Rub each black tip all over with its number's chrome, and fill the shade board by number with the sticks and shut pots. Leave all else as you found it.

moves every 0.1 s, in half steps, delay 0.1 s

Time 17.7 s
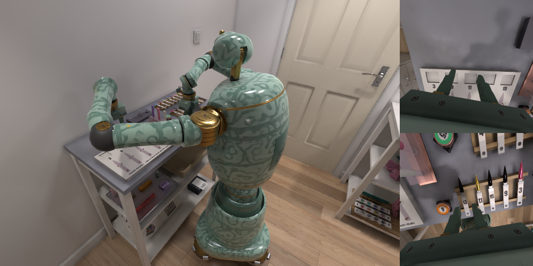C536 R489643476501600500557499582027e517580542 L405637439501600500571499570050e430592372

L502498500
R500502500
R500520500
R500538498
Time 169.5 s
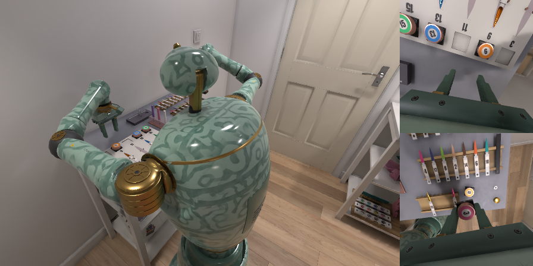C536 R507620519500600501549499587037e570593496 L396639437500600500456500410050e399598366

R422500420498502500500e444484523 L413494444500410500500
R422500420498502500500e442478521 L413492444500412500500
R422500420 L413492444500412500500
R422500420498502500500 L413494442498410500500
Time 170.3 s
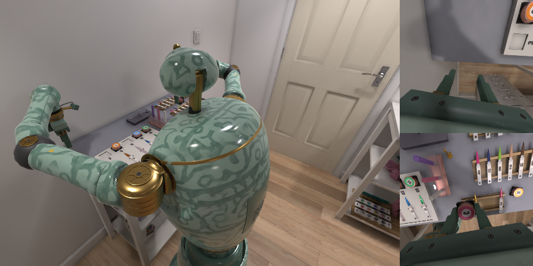C536 R474620486501600501552499586037e540585503 L359637414500600500574500433050e392591349

R420502421e400488489 L493498495500492500500
R422500420498504500500e399492483
R422500420
R423502422
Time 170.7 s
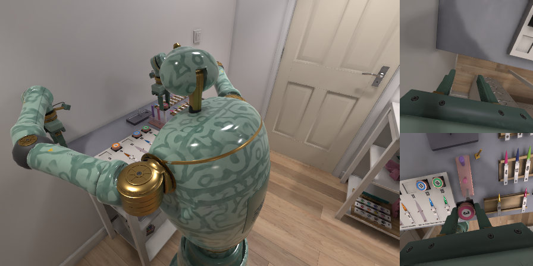C536 R457620469501600500553499585037e519582501 L356636412500600500582500443050e392590349

R420502421500502502500
R420500421
R420500419e407492444
R420500421500502502500e413500440
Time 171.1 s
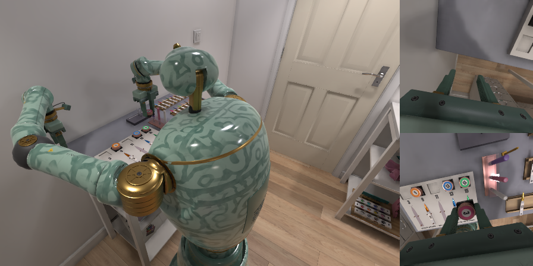C536 R440621452501600500554499584037e498578492 L356637412500600500582500442050e392590349

R420502421
R421500423498502502500
R423502422498502502500
R420502421500504502500
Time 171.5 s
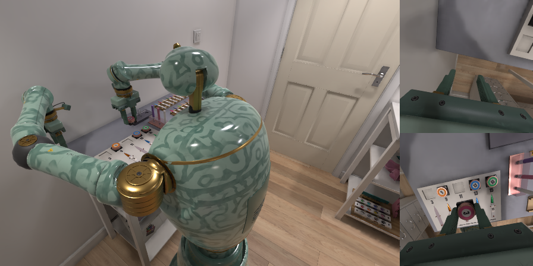C536 R423621435501600500555499583037e480577478 L356637412500600500582500442050e392590349

R421502423e437506405
R421506423500502504500e442516400
R430516432
R450540451
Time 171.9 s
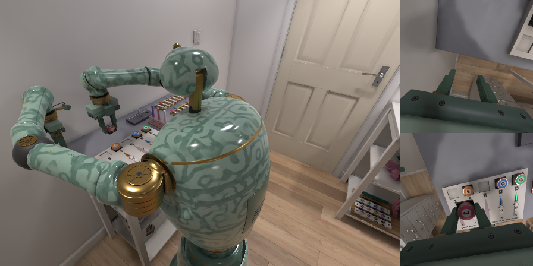C536 R406622419501600500557499582037e466578457 L356637412500600500582500442050e392590349

R475562477
R491574495
R498576500
R500572500
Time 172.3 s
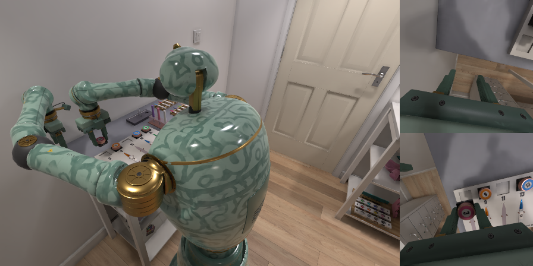C536 R399634412500600500557499582037e461586448 L356637412500600500582500442050e392590349

R500562500
R500536500
hold
hold
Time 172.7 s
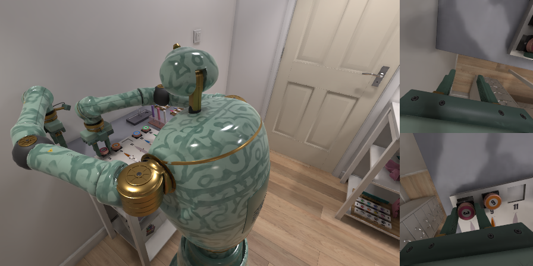C536 R399646412500600500557500582037e461594450 L356637412500600500582500442050e392590349

hold
R500502502500502500500
R498508504
R500510504
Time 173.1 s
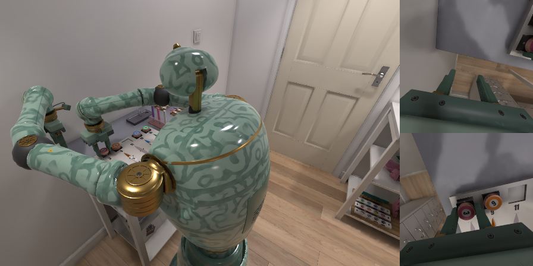C536 R399647412500600500558500582037e461594450 L356637412500600500582500442050e392590349

R500510502
R502510500
R502508498
R502506500
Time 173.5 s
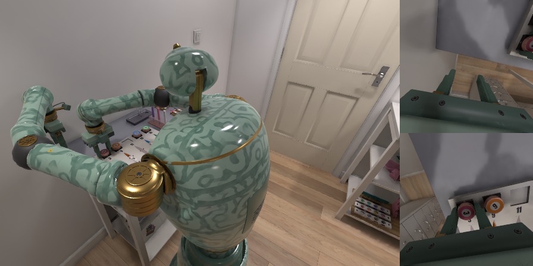C536 R399649412500600500558500582037e461596450 L356637412500600500582500442050e392590349

hold
hold
R502500500500500500510
hold
hold
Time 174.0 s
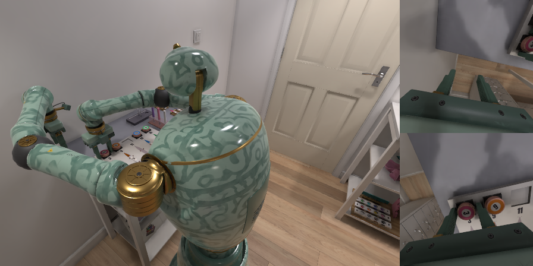C536 R399650412500600500558500582047e461596450 L356637412500600500582500442050e392590349

hold
R500484500
R500460500
R513450507
R533458522
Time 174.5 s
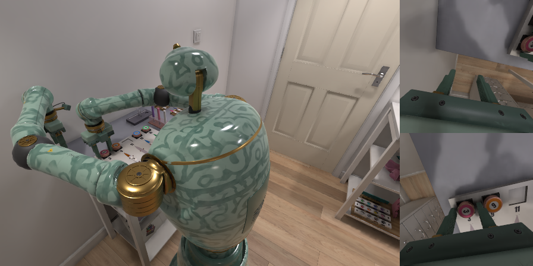C536 R399646413500600500558500582047e461594450 L356637412500600500582500442050e392590349

R555474540500500500480
R572490552
R583498559
R586500563e561502590
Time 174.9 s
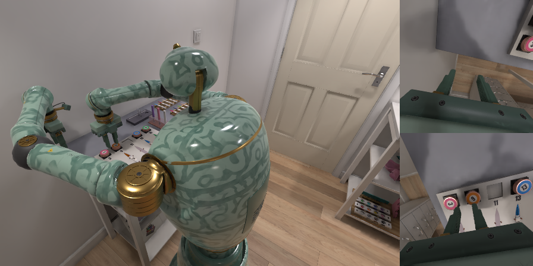C536 R409640420499600500558500582027e467589464 L356637412500600500582500442050e392590349

R586500563
R586502563
R586500563
R585500561
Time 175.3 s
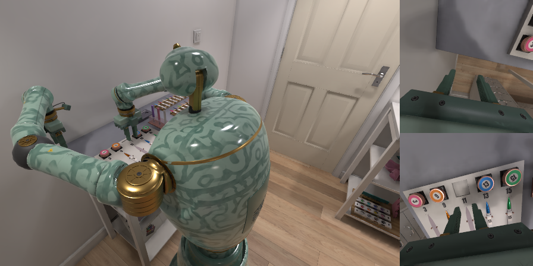C536 R427641434499600500558501582027e481589482 L356637412500600500582500442050e392590349

R585502561e583506559
R588502562e589510554
R586502563e594506548
R583500561500498498500e595508539
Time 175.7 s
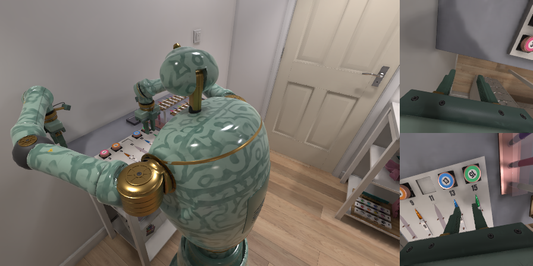C536 R445641447499600500558501582027e500590495 L356637412500600500582500442050e392590349

R586500563
R585502561
R585502561
R586500563
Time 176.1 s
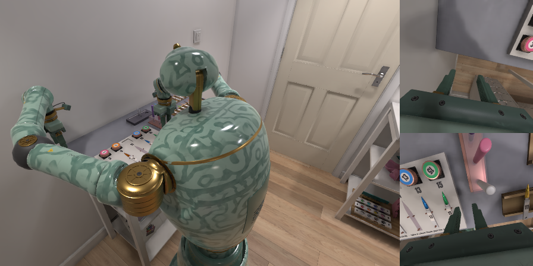C536 R463641460499600500557501582027e522592503 L356637412500600500582500442050e392590349

R586500563
R583502561
R583502561
R586502563
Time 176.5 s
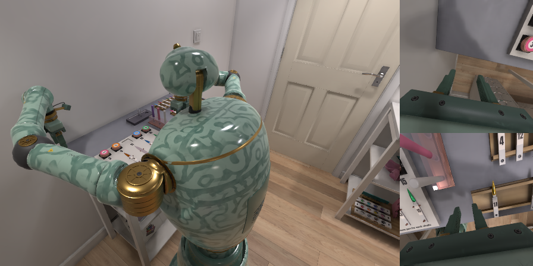C536 R481641474499600500557501582027e547594503 L356637412500600500582500442050e392590349

R586500565
R586500563
R576500568
R561498580
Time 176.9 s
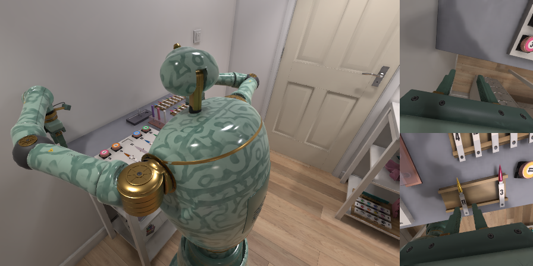C536 R499641487500600500557500582027e571595496 L356637412500600500582500442050e392590349

R539502578
R520508570
R507510547502500500500
R503506522
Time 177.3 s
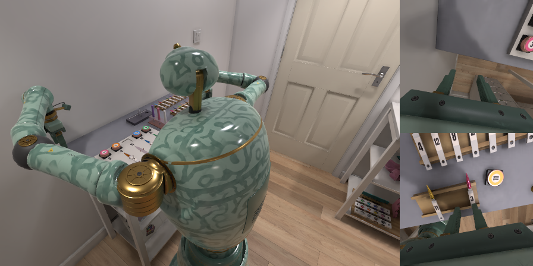C536 R508642503500600499557500582027e579595491 L356637412500600500582500442050e392590349

hold
hold
hold
R502520498500500500497
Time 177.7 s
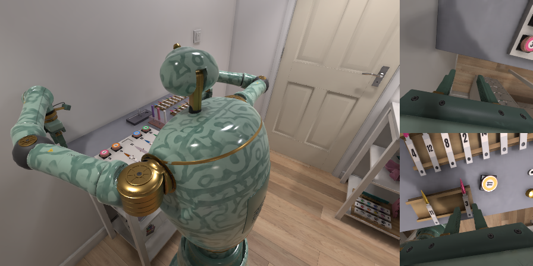C536 R509643506500600500557500582027e579595491 L356637412500600500582500442050e392590349

R506538497500498500497
R506538497
R502526498
R502514498
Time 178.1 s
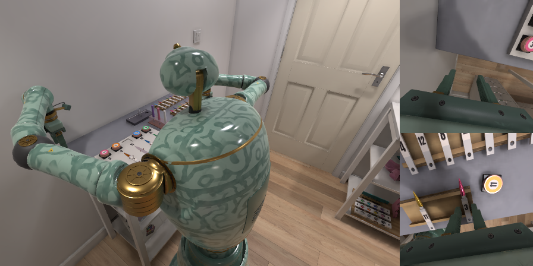C536 R509650505500600500556500583024e580596490 L356637412500600500582500442050e392590349

hold
hold
R500498500500500500476
hold
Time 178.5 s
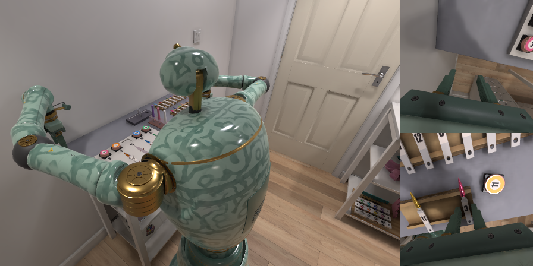C536 R510651505500600500556500583024e580596490 L356637412500600500582500442050e392590349

hold
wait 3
R500486498
R500468496
R500452484
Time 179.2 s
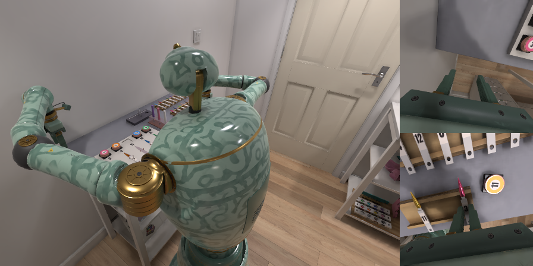C536 R509650505500600500556500583012e580596490 L356637412500600500582500442050e392590349

R498448466
R489468437
R476492412
R457502408
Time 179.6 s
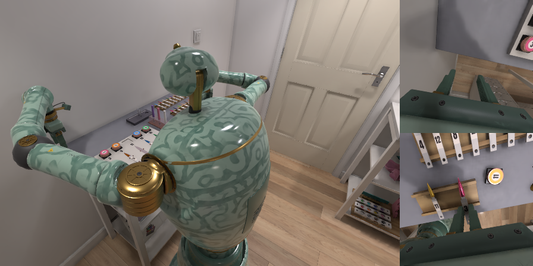C536 R508641498500600501556500583012e580595490 L356636412500600500582500442050e392590349

R442502414
R434500417e412498544
R432500419
R433498421
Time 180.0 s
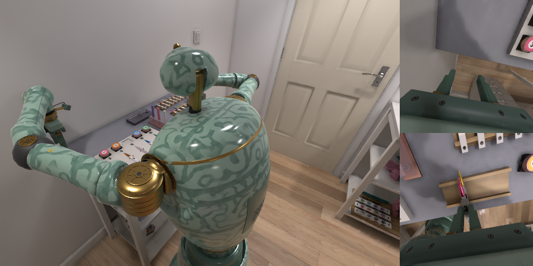C536 R497642479500600501556499583012e566595498 L356637412500600500582500442050e392590349

R433500421
R430500419
R432500419
R432500417
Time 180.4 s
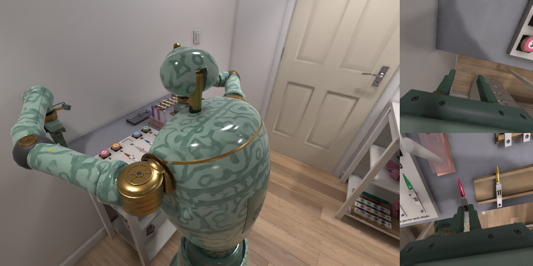C536 R482641463500600501556499583012e541594504 L356637412500600500582500442050e392590349

R432498419
R430498419
R430500419500502500500
R432500419
